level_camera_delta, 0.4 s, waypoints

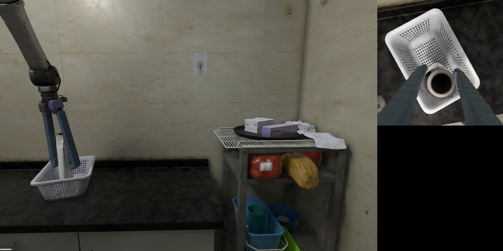R -598 342 944, 4 99 12, 96 0 -27, 84. Camera 489, 0 17 99, 100 1 0

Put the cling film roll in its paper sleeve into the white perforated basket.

R500500501500500500465
